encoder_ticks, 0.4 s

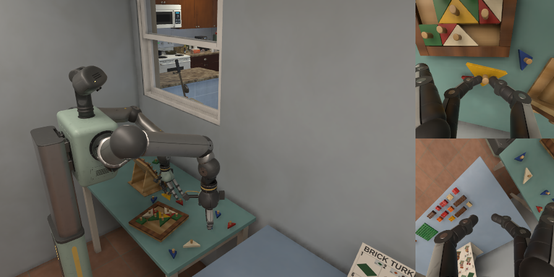R joints 24 124 -36 123 -66 21 50, 299 -542 344, 0 -1 -100, 50 87 -1, 24, tips 0 -21 145, 23 103 129, 0 20 147, -23 103 129. L joints 79 22 -108 101 -66 -14 92, 448 58 90, 2 -7 -100, -26 96 -7, 10, tips 0 16 145, 23 -99 133, 0 -11 147, -23 -99 133. Torso joints 817. Base. Camera -247 -1267 1091, 54 73 -41, 80 -59 1
2322,3457,1639,3447,1292,2286,2618,24,0,-21,145,23,103,129,0,20,147,-23,103,129,2951,2302,817,3196,1301,1889,3092,10,0,16,145,23,-99,133,0,-11,147,-23,-99,133,817,0,0,2048

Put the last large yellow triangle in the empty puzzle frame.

2322,3457,1639,3447,1292,2285,2618,24,0,-22,145,23,103,129,0,20,147,-23,103,129,2900,2173,816,3287,1245,1789,3439,0,0,14,144,23,-99,133,0,-7,145,-23,-99,133,817,0,0,2048
